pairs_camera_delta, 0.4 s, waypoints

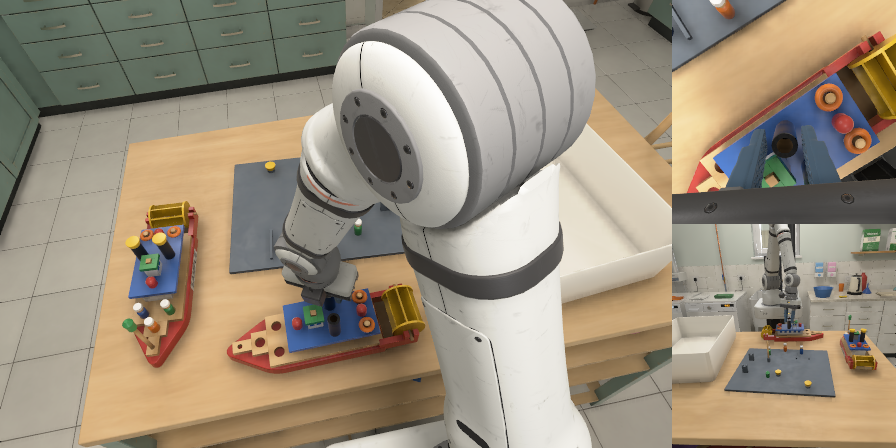R -14 124 755, 11 45 89, 95 23 -23, 31. Base. Camera 796, -5 -61 -79

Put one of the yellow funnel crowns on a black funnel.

position x=-5 y=-59 z=-21 grip=+10 | base forward=-1 left=+0 turn_left=+0.0
